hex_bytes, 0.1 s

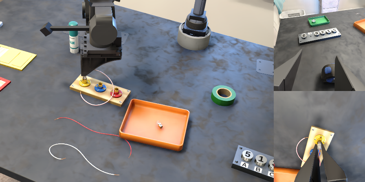R -96 653 817, 0 100 -2, -10 2 100, 10. L 470 600 686, -57 42 -71, -71 19 68, 75. Camera 705, 4 66 75, 100 -6 0

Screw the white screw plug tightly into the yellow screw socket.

7FE807801807808AA1E8B800800800800800800000
